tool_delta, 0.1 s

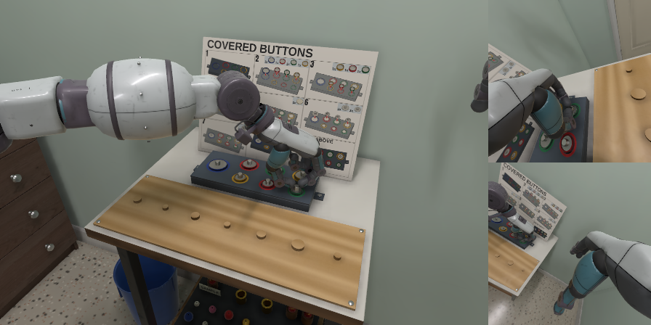R 272 160 307, 0 100 0, 34 0 94, 119, tips 21 -14 152, 30 130 154, 6 130 155. L 115 455 589, 7 100 0, -99 7 -11, 0, tips 24 -44 133, 27 -69 136, 9 -56 78. Camera 486, 0 55 83, 100 1 0

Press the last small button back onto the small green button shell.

R500500500 L499501510500500500501t503482490i504517489m500500501
